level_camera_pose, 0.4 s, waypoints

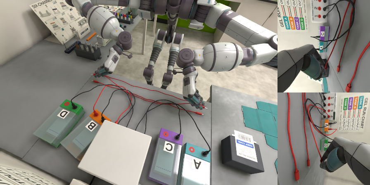R -222 547 568, -82 57 -7, 4 -6 -100, 0, tips 20 43 154, 24 69 156, 9 56 79. L 343 549 366, 69 58 -44, 49 7 87, 0, tips 20 -44 153, 24 -71 156, 9 -56 79. Base. Camera 632, 3 78 62, 100 -4 0
R445637392418557493504494400000t500500500i500500500m500500500 L586637341569558456549507587000t500500500i500500500m500500500 B500500500

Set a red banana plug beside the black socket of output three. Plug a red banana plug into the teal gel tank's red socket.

R448634400418557493504494400000t502511498i502488496 L588634351569558457549506587000t502490498i501509497
